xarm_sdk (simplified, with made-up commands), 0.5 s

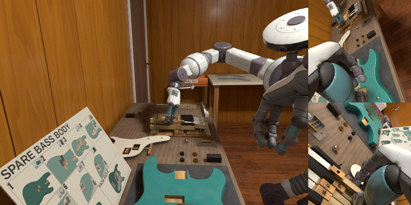R 696 -107 78, 30 7 -95, -8 100 4, 10, tips 21 41 153, 33 72 155, 8 72 154. L 382 498 264, 24 24 -94, -40 91 13, 20, tips 21 -38 153, 34 -78 154, 9 -78 155. Base. Camera 551 972 490, 19 -94 -28, -98 -19 -4
right.set_servo_cartesian([695.8, -106.7, 78.4, 177.3, 17.9, -176.3])
right.set_gripper_position(75)
right.move_thumb(21.3, 41.0, 153.2)
right.move_index(33.4, 71.9, 154.8)
right.move_middle(8.5, 71.8, 153.9)
left.set_servo_cartesian([381.9, 498.5, 263.8, 171.9, 18.5, -159.0])
left.set_gripper_position(140)
left.move_thumb(21.3, -37.9, 153.5)
left.move_index(34.1, -77.5, 154.3)
left.move_middle(9.0, -78.2, 155.0)
base.move(0.0, 0.0, 0.0)

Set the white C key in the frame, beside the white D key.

right.set_servo_cartesian([695.8, -106.7, 78.9, 177.3, 17.9, -176.3])
right.set_gripper_position(134)
right.move_thumb(21.3, 38.1, 153.2)
right.move_index(33.4, 78.1, 154.8)
right.move_middle(8.5, 77.0, 153.9)
left.set_gripper_position(143)
left.move_thumb(21.3, -38.0, 153.5)
left.move_index(34.3, -77.3, 154.4)
left.move_middle(9.0, -78.2, 154.9)
base.move(0.0, 0.1, 0.0)
